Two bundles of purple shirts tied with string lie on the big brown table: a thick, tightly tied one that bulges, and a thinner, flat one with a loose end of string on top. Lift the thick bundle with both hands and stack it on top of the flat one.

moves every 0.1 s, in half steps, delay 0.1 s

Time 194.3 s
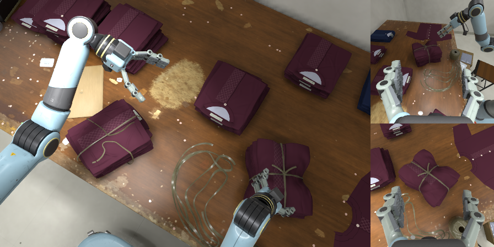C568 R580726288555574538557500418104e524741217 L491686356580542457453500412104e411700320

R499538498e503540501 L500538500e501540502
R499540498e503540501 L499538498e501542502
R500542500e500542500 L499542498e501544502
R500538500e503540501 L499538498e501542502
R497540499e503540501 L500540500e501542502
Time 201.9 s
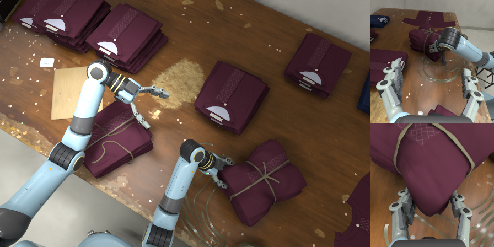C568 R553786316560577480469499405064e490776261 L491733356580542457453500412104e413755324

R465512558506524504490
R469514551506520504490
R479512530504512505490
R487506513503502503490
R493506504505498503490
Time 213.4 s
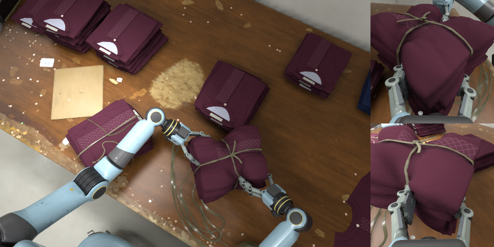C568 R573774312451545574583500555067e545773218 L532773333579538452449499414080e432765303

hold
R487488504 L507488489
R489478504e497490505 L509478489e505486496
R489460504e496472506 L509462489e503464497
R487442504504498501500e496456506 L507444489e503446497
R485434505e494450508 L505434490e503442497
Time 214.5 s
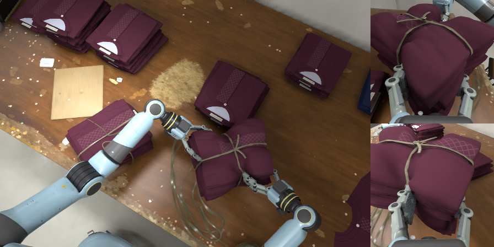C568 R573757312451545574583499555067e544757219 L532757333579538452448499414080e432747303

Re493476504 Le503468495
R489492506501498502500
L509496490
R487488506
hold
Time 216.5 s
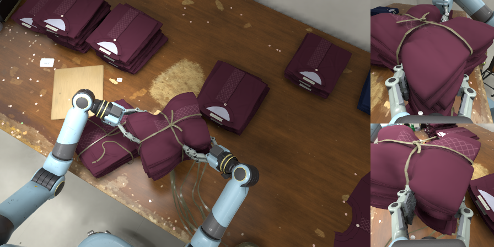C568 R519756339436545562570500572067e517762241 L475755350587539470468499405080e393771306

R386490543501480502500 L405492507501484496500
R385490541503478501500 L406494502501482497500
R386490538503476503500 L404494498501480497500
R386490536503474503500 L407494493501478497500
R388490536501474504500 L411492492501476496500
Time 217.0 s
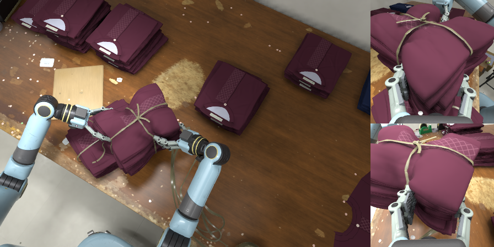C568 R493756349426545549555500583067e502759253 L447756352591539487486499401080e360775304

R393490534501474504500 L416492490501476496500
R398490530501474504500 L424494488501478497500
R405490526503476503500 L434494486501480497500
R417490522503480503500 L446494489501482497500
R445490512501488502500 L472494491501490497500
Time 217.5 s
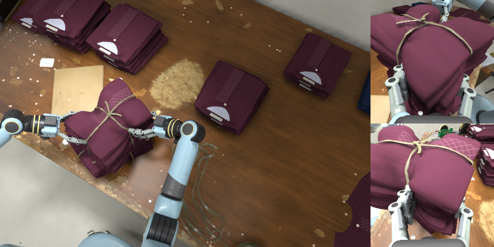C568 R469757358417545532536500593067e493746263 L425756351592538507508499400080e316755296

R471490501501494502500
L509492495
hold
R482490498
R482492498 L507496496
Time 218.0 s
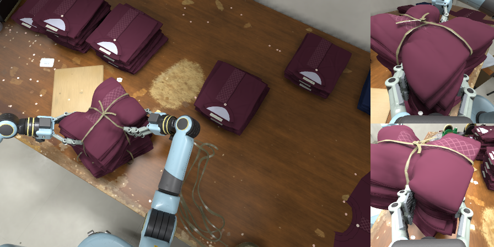C568 R466756359416546529533500594067e492741266 L422756350592538510511499401080e307742296

R483506499 L507510496
R483522499 L507524496
R483530499 L505532496
R483530499 L506532498
R483530499 L506530498
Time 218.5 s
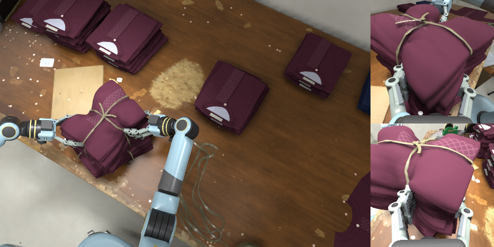C568 R466762359416545529532499595067e492742266 L421762351592538510511499401080e308746294

R483530499 L506530498502500499500
R483520499 L508520497
L508508499
R483502499 L508502497
hold
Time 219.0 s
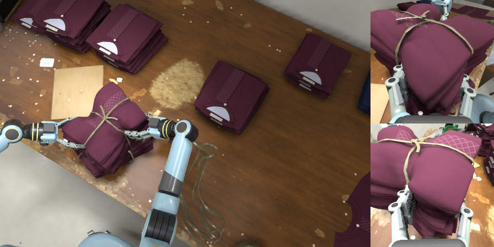C568 R465767359416545529532499595067e492741266 L421767351592538510511500401080e309752291

R483500499499498503537 L508500497500500500524
R485500499 L506498498
R486500496 L504498499
R490500495
R496500495 L500498500
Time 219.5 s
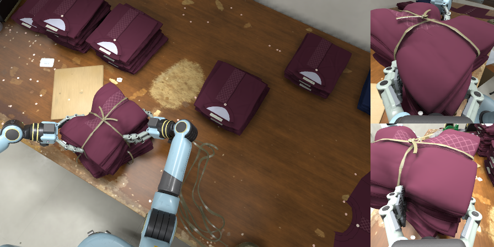C568 R465767359415544529532499595101e492741266 L421768351592538510511500401104e309752291

R499500496 L497498499
R504498494 L491498499500502500500
R533486485 L463504504500512500500
R563474475 L430510513500524500500
R584468468 L408506522500532500500
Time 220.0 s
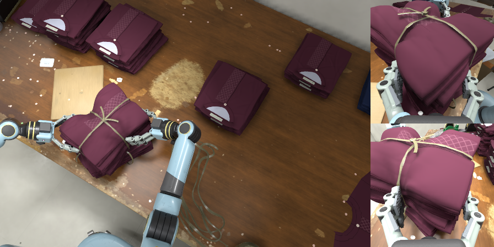C568 R469766357415544529532500595104e493742265 L415768351592538504504500400104e307747292

R592468467 L402496529500534500500
R592466467 L400484536499532498500
R585466469 L407476538499528498500
R552480478 L441482524
R518492492 L480494509498506501500
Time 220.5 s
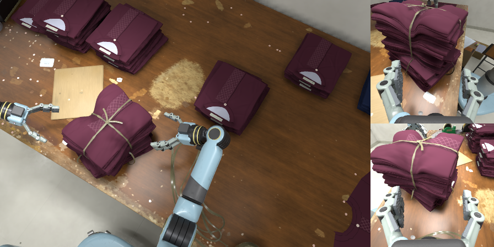C568 R492758350415544529532500595104e506741261 L390766360591537479478500403104e308742297

hold
hold
L499498498
hold
hold
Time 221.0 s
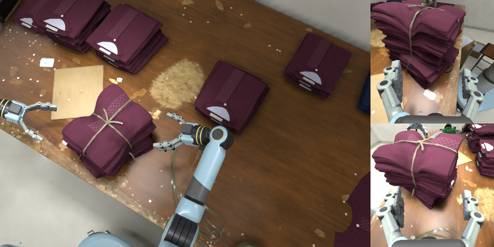C568 R493757349415544529532500595104e508740261 L389766360590537478476499403104e309743298

hold
hold
hold
hold
hold
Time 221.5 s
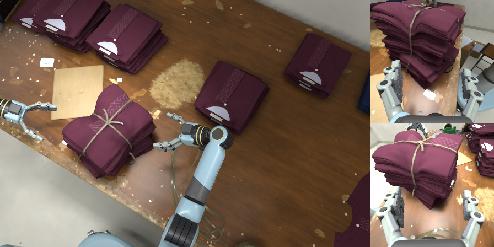C568 R493757349415544529532500595104e508740261 L389766360590537478476499403104e309743298

hold
hold
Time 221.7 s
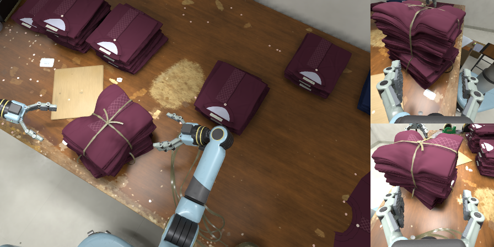C568 R493757349415544529532500595104e508740261 L389766360590537478476499403104e309743298

hold
hold
hold
hold
hold
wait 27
done
